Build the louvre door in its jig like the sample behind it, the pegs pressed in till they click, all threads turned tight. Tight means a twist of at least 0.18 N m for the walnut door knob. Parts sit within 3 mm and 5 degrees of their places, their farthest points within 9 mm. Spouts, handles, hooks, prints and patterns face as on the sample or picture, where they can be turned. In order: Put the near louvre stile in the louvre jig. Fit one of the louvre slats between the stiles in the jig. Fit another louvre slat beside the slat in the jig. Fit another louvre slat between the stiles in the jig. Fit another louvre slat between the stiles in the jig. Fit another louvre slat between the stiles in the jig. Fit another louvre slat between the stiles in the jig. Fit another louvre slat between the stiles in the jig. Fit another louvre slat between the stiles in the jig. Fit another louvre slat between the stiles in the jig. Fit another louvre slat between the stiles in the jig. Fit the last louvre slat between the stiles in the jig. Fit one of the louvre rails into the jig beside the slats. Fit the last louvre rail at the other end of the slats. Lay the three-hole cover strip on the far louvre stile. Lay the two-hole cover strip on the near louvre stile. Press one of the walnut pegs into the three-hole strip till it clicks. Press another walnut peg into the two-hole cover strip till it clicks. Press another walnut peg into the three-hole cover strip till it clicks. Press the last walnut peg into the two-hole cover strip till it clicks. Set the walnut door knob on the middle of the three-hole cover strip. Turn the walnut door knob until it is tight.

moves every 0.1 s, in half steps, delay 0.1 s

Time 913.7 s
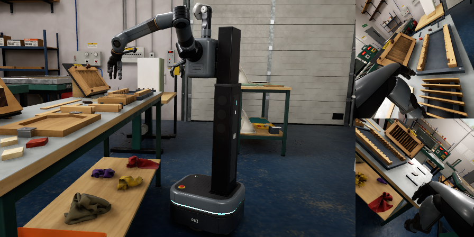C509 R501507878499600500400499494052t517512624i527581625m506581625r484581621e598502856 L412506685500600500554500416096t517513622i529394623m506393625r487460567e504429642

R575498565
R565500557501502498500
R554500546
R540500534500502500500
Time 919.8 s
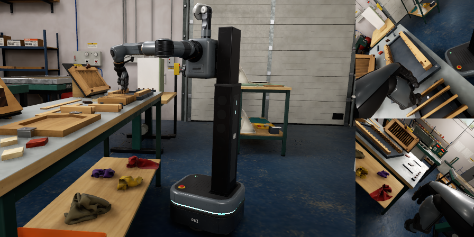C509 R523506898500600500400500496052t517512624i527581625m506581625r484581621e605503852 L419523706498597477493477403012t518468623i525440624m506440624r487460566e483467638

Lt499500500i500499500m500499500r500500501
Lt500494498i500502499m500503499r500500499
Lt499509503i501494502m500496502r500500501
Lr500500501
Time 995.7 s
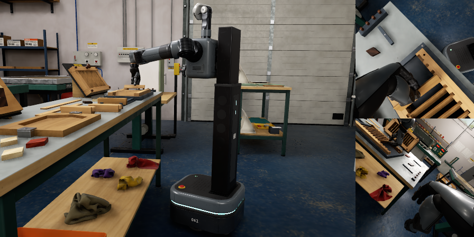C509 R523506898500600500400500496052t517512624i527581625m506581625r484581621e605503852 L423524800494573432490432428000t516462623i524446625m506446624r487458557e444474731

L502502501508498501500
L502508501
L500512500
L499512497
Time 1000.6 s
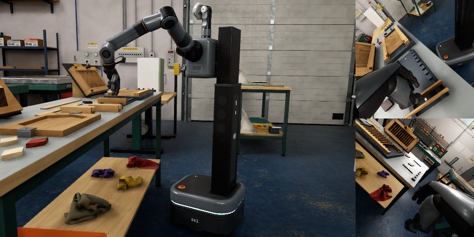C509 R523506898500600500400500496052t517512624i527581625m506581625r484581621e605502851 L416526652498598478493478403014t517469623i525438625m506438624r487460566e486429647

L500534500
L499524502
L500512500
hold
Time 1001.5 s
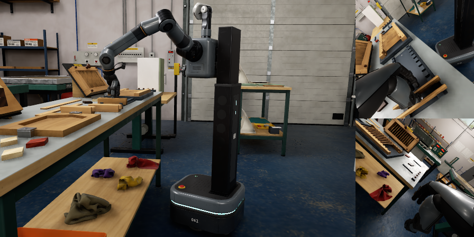C509 R523506898500600500400500496052t517512624i527581625m506581625r484581621e605502851 L416533651499597478493478403013t517468623i525439625m506438624r487460566e484432646

Lt500496500i499506500m500505500
Lt500501500m500505500
Li500505500m500505500
Lt500495499i500503499m500501499
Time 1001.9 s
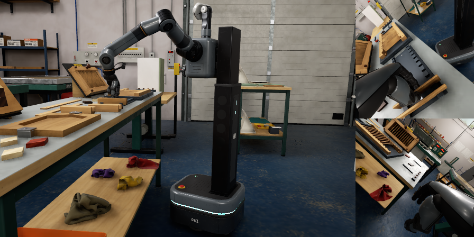C509 R523506898500600500400500496052t517512624i527581625m506581625r484581621e605502851 L416533651499597478493478403004t517465624i524445625m506444625r487460566e484432646

Lt502483495i500506497m500504497r500500498
Lt503474490i499510495m500507495r500500497
Lt503474489i499513494m500510494
L502492501i499514494m500511494r500500497
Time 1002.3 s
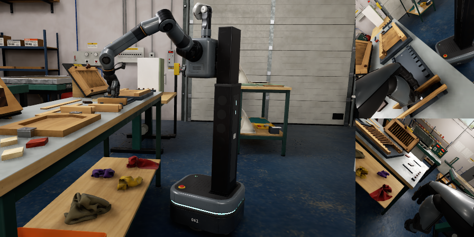C509 R523506898500600500400500496052t517512624i527581625m506581625r484581621e605502851 L416533651499597478493478403001t517463623i524446625m506445624r487460565e484432646

L502478501r500500497
L499460502m500511495
L499444502r500500497
L502444516
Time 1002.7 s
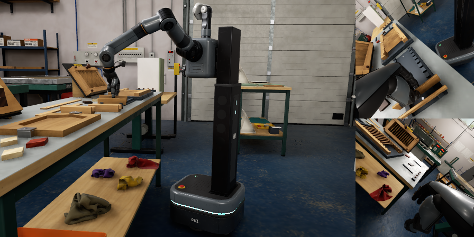C509 R523506898500600500400500496052t517512624i527581625m506581625r484581621e605502851 L416529651498597478493478403000t517462623i524446625m506445624r487460561e485430647

L504454538496500500500
L503470566494500500500r500499498
L505486593491500501500
L506498606489500500500
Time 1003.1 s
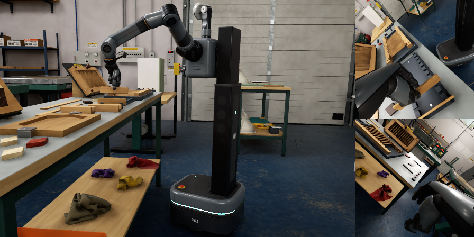C509 R523506898500600500400500496052t517512624i527581625m506581625r484581621e605502851 L416519660498597475493475403000t517462623i524446625m506445624r487460559e489425648

L506502611489502500500r500499499
L504500610491502501500
L504500610491500501500
L505500608491500501500t504477490r500499499
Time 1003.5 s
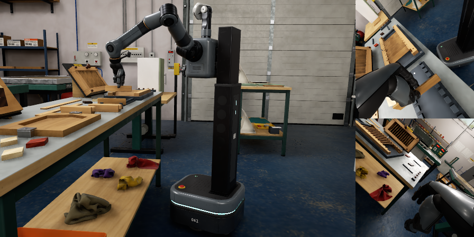C509 R523506898500600500400500496052t517512624i527581625m506581625r484581621e605502851 L418518683498594467492467406000t517462623i524446625m506445624r487458557e487425649

L505500608491500501500
L506500611491500501500
L506500611491500501500
L504500610490500502500
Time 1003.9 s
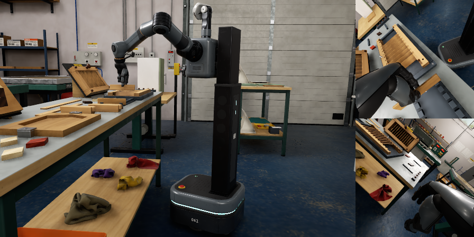C509 R523506898500600500400500496052t517512624i527581625m506581625r484581621e605502851 L419518706498592460492460409000t517462623i524446625m506446624r486457557e477438647

L503500607490500502500e419616540
L504500610491500501500e418596561
L505500613491502501500
L506502611489502500500
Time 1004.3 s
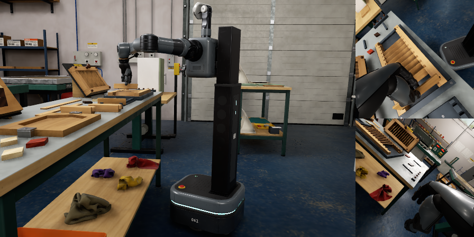C509 R523506898500600500400500496052t517512624i527581625m506581625r484581621e605502851 L420518730497588453492453412000t517462623i524446625m506446624r486457556e460462654

L506500611488500502500
L507500609490502502500
L506500611491502501500
L507500609491500501500
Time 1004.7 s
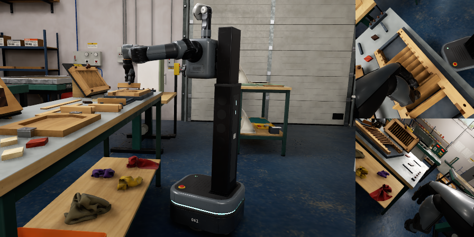C509 R523506898500600500400500496052t517512624i527581625m506581625r484581621e605503852 L421518754496584446492446416000t517462623i524446625m506446624r486457556e446474676

L505500608491500501500
L505502608491502501500
L505502608491502501500
L507506604492502503500
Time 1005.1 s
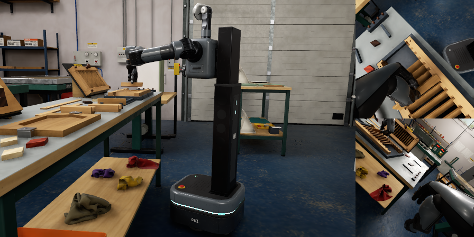C509 R523506898500600500400500496052t517512624i527581625m506581625r484581621e605503852 L422518777496580440491440421000t517462623i524446625m506446624r486457556e440477702

L506512596493502501500
L505516582493500501500
L502518568495500502500
L501518550497502501500e519488560
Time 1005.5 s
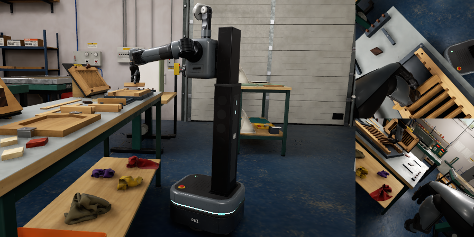C509 R523506898500600500400500496052t517512624i527581625m506581625r484581621e605503852 L423520798495575434491434426000t517462623i524446625m506446624r486457556e442475727

L501512533
L501506520500500500500
hold
hold
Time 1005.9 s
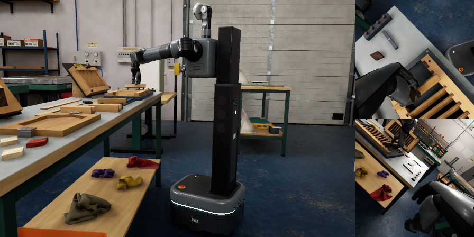C509 R523506898500600500400500496052t517512624i527581625m506581625r484581621e605502851 L424523807495573432491432427000t517462623i524446625m506446624r486457556e446473737

hold
L500500500
hold
L500506500497500501500
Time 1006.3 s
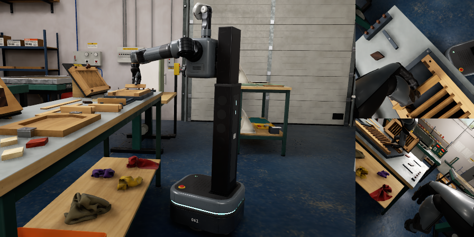C509 R523506898500600500400500496052t517512624i527581625m506581625r484581621e605502851 L424523807495573432491432427000t517462623i524446625m506446624r486457556e446473737

L500512500495498502500
L502514501
L502512501499500502500
L499512497
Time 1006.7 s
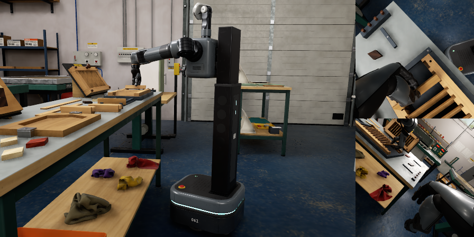C509 R523506898500600500400500496052t517512624i527581625m506581625r484581621e605502851 L424526807495572431492430429000t517462623i524446625m506446624r486457556e447474738

L499512491
L499516482
L498524473
L497526471
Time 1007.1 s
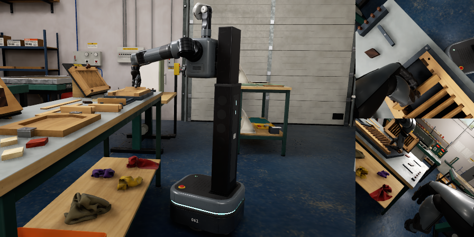C509 R523506898500600500400500496052t517512624i527581625m506581625r484581621e605502851 L424529804494572431493430429000t517462623i524446625m506445624r486457556e446476736

L497524475
L500514485
hold
hold
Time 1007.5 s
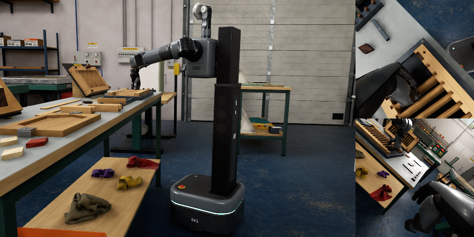C509 R523506898500600500400500496052t517512624i527581625m506581625r484581621e605502851 L423533800494572431493431428000t517462623i524445625m506445624r486457556e445479731

L500500500t503483493i499511495m500509495
L500498500t501494499i500504499m500503499
L499498502t500501500i500499500m500499500
L498494504t500501500i500499500m500499500
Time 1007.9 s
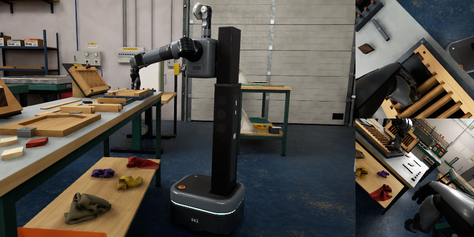C509 R523506898500600500400500496052t517512624i527581625m506581625r484581621e605502851 L423533800494572431493430429002t517463623i524445625m506445625r486457556e445479731

L502480512t500501500i500498500m500498500
L502464516t500502500i500498500m500498500
L501448507t500504499i501495499m500495499r500501502
L499442487t500503500i500495499m500496499r500501505
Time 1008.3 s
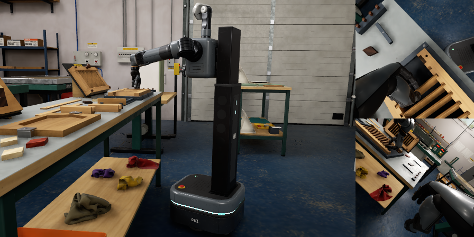C509 R523506898500600500400500496052t517512624i527581625m506581625r484581621e605502851 L423527803494572431492430429008t517465623i525441626m506441625r486457556e445477733

L498458452504500500500t500503500i500496499r500503506
L496478420509500499500m500499500r500502506
L493494397510498498500t500501501i500501500r500501505e479510383
L494500389510498498500r500500504e489506374
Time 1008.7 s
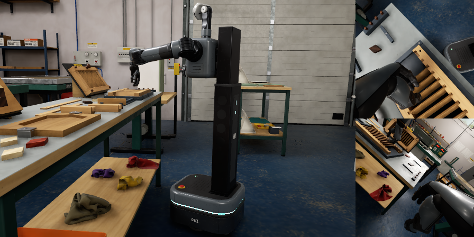C509 R523506898500600500400500496052t517512624i527581625m506581625r484581621e605502851 L423520791494575434493434425014t517468623i525437624m506438624r487460563e441475722

L495502387510500498500
L497502386510500498500
L495502386510500498500
L495502387511498500500
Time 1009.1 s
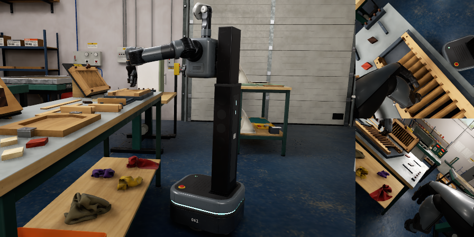C509 R523506898500600500400500496052t517512624i527581625m506581625r484581621e605502851 L422520767495580440492440420014t517469624i525438624m506438624r487460566e441476694

L495502387511498500500
L495502387510500498500
L495502387510500498500
L495502387510500498500
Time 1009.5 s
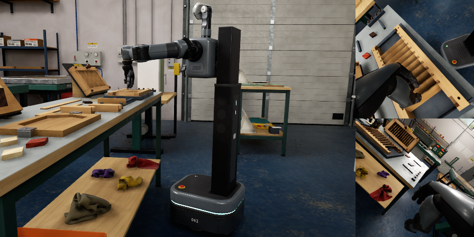C509 R523506898500600500400500496052t517512624i527581625m506581625r484581621e605502851 L420521742495585447492447415014t517469624i525438624m506438624r487460566e450472668

L495502387510500498500
L495502387510498498500
L494500389512498498500
L494500389511500500500
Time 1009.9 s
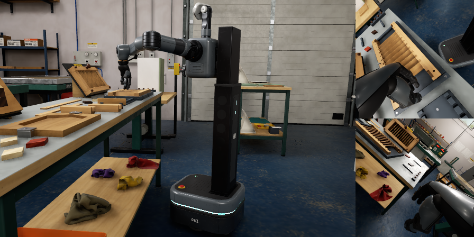C509 R523506898500600500400500496052t517512624i527581625m506581625r484581621e605502851 L419521718497589455492455411014t517469624i525438624m506438624r487460566e466457650

L495500387509500499500
L493500387509498499500e556404510
L492500388511498500500e546434510
L493500387512500498500e536456508
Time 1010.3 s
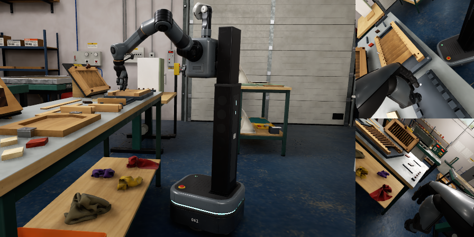C509 R523506898500600500400500496052t517512624i527581625m506581625r484581621e605502851 L418521694497592462493462408014t517469624i525438624m506438624r487460566e481432648

L493502385510500498500
L495502387510500498500
L494502389511500500500
L494502389511500500500
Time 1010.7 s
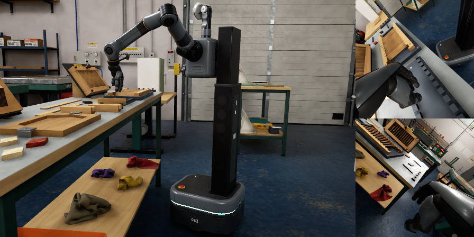C509 R523506898500600500400500496052t517512624i527581625m506581625r484581621e605502851 L417522673498595469493469405014t517469624i525438624m506438624r487460566e487425649

L496502401509500499500
L496506414507500499500
L497516438505500498500
L498528458503500499500
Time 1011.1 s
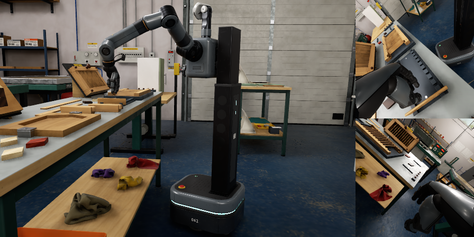C509 R523506898500600500400500496052t517512624i527581625m506581625r484581621e605502851 L416523649498597477493477403014t517469624i525438624m506438624r487460566e487427647

L499536480
L500538496
L500532500
L500524500
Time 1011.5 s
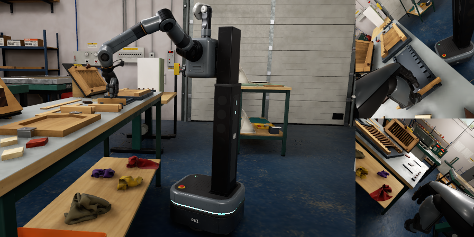C509 R523506898500600500400500496052t517512624i527581625m506581625r484581621e605502851 L415530645498597478493478403014t517469624i525438624m506438624r487460566e484432646

L500512500
L500504500
hold
hold
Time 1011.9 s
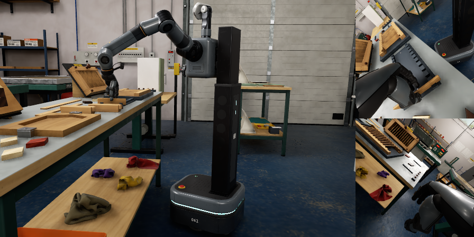C509 R523506898500600500400500496052t517512624i527581625m506581625r484581621e605502851 L415533645498597477493477403014t517469624i525438624m506438624r487460566e483433646

Lt500496500i500502500m500502500
Lt500494500i500504500m500504500
Li500505500m500504500
Lt500494500i500505500m500504500
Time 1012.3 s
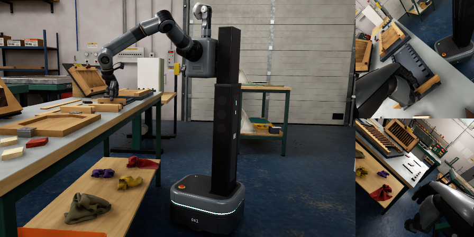C509 R523506898500600500400500496052t517512624i527581625m506581625r484581621e605502851 L415533645498597477493477403008t517465624i525440625m506440624r487460566e483433646

Lt500500499i500505500m500504500
Lt500500499i500505500m500504500
Li500501500m500505500
Lt501487496i500504498m500503498r500500499
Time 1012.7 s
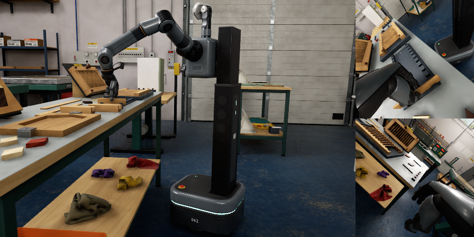C509 R523506898500600500400500496052t517512624i527581625m506581625r484581621e605502851 L415533645498597477493477403004t516465624i524445625m506444625r487460566e483433646

Lt503477492i499507496m500505496r500500497
Lt504470488i499512495m500509494
L500498500t504473489i499512495r500500497
L501484503i499513495r500500497
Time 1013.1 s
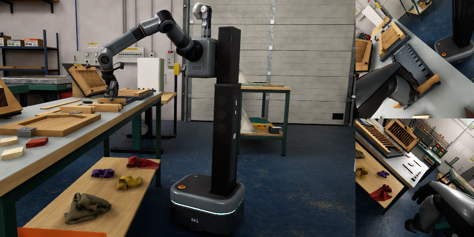C509 R523506898500600500400500496052t517512624i527581625m506581625r484581621e605502851 L415533645498597477493477403001t516462623i524445624m506444624r487460564e483433646

L501470503m500511494
L501450503r500500497
L501440507
L504448528498500499500t504476490i499514494r500500497
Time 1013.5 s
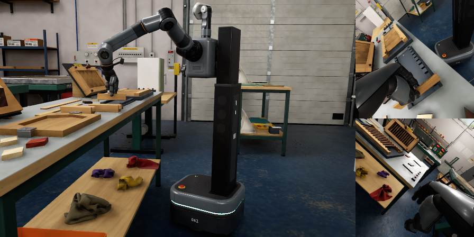C509 R523506898500600500400500496052t517512624i527581625m506581625r484581621e605502851 L415525646498597477493477403000t516461623i524444625m506444624r487460560e485431646

L504464554496500500500
L503480581493500501500
L504492601491500501500r500499499
L505498608489502500500
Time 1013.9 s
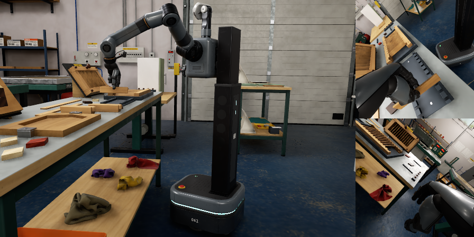C509 R523506898500600500400500496052t517512624i527581625m506581625r484581621e605502851 L416518659498596473493473404000t516461623i524444625m506444624r487460558e489425648

L506500611491502501500
L506502611491500501500r500499499
L505500608491500501500e477512503
L505500608491500501500
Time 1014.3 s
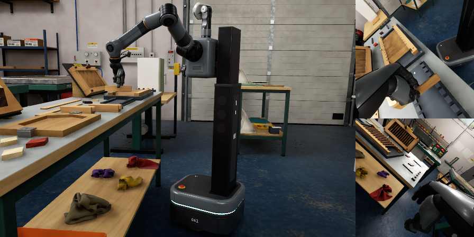C509 R523506898500600500400500496052t517512624i527581625m506581625r484581621e605502851 L417518683497594466492466406000t516461623i524444625m506444624r487459557e487425649

L506502611491500501500
L506502611491500501500
L505500608491500501500
L505500608491500501500
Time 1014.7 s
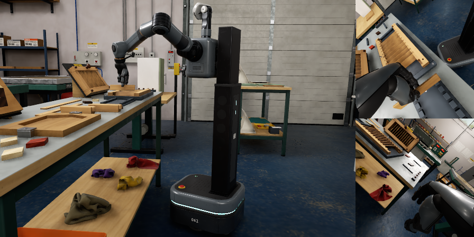C509 R523506898500600500400500496052t517512624i527581625m506581625r484581621e605502851 L419518707497591459492459409000t516461623i524444625m506444624r487458557e478436647

L503500607491500501500e424628527
L504500612491500501500e420604558
L505500614490500502500e420584577
L507500613490502502500
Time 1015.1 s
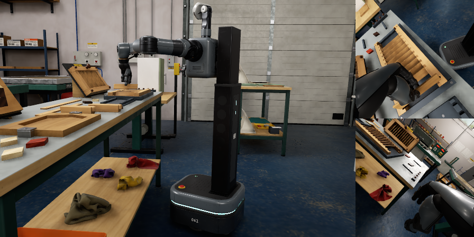C509 R523506898500600500400500496052t517512624i527581625m506581625r484581621e605502851 L419518730497588452492452413000t516461623i524444625m506444624r487458557e462462653

L508500612491502501500
L507500609491500501500
L507500609491500501500
L506500611491502501500
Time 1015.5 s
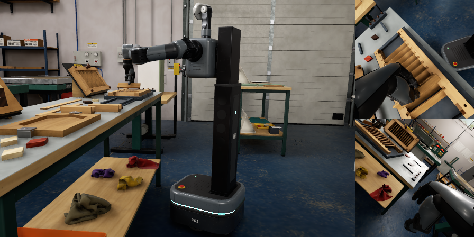C509 R523506898500600500400500496052t517512624i527581625m506581625r484581621e605502851 L421518754496584446492445417000t516461623i524444625m506444624r487458557e447475674

L506500611491502501500
L506502611493500501500
L507502609493500501500
L506502606491502501500
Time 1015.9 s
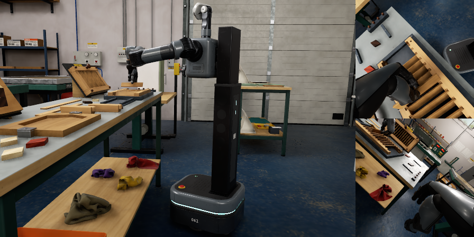C509 R523506898500600500400500496052t517512624i527581625m506581625r484581621e605502851 L422518778496580440492440421000t516461623i524444625m506444624r487458557e441478700

L506502606490502502500
L504510599493500501500
L504516590495500502500
L504520575496502500500
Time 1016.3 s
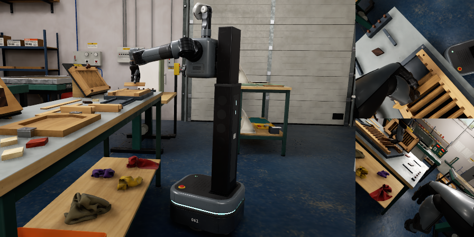C509 R523506898500600500400500496052t517512624i527581625m506581625r484581621e605502851 L423520800495575434492434426000t516461623i524444625m506444624r487458557e443475726

L503518560497502501500
L500514543499500502500t505476490i499515494r500499500
L499510528500500500500
L499506513
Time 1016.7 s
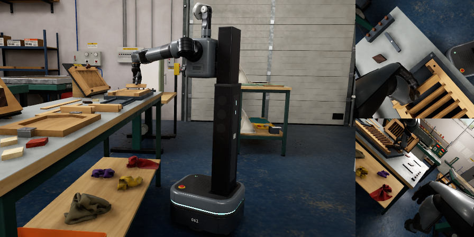C509 R523506898500600500400500496052t517512624i527581625m506581625r484581621e605502851 L424523812495573432492431428000t516461623i524444625m506444624r487458557e449473743

hold
hold
hold
hold
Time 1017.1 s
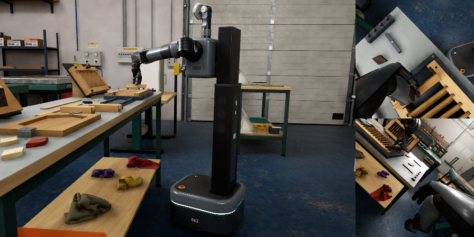C509 R523506898500600500400500496052t517512624i527581625m506581625r484581621e605502851 L424524813495573432491432428000t516461623i524445625m506444624r486457557e451473745

L502504501497500503500
L502508501494498504500
L502510501495498502500
L500512500
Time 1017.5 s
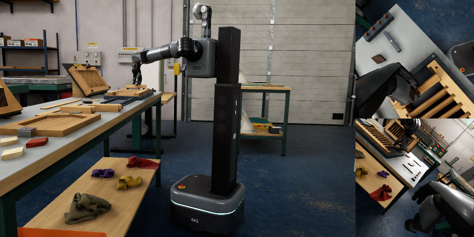C509 R523506898500600500400500496052t517512624i527581625m506581625r484581621e605502851 L424525814494571430493430429000t516461623i524445625m506444624r486457557e451473746

L500512496
L500512489
L499518482
L497524475
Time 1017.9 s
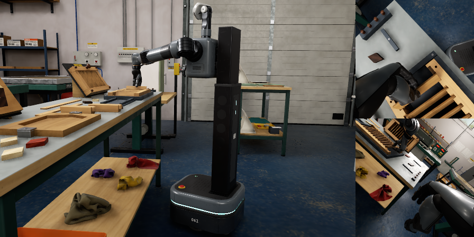C509 R523506898500600500400500496052t517512624i527581625m506581625r484581621e605502851 L424527812494570429493429430000t516461623i524445625m506444624r486457557e451474746

L498526473
L497522475e486508471
L498514484
hold
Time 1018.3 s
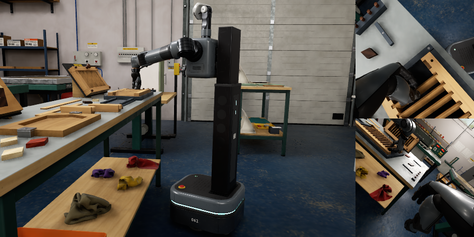C509 R523506898500600500400500496052t517512624i527581625m506581625r484581621e605502851 L424532807494571429493429430000t516461623i524445625m506444624r486457557e448477740

hold
Lt504482493i499511495m500509496
L500498500t501494499i500504499m500503499
Lt500501500i500499500m500499500
